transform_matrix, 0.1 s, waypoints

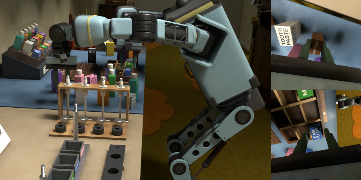R 370 104 78, 0 4 -100, -100 1 0, 46. L 608 416 63, 0 -1 -100, 100 5 0, 29. Base. Camera 298 1829 525, 2 -95 -31, -100 -3 4
right matrix: -0.007 -1.000 0.005 0.370 -0.999 0.007 0.036 0.104 -0.036 -0.004 -0.999 0.078; gripper: 0.046
left matrix: -0.049 0.999 0.001 0.608 0.999 0.049 -0.005 0.416 -0.006 0.001 -1.000 0.063; gripper: 0.029
base: 0.000 0.000 0.000

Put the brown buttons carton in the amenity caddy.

right matrix: -0.007 -1.000 0.005 0.371 -0.999 0.007 0.035 0.028 -0.035 -0.004 -0.999 0.102; gripper: 0.052
left matrix: -0.054 0.999 -0.001 0.606 0.999 0.054 0.000 0.413 0.000 -0.001 -1.000 0.155; gripper: 0.023
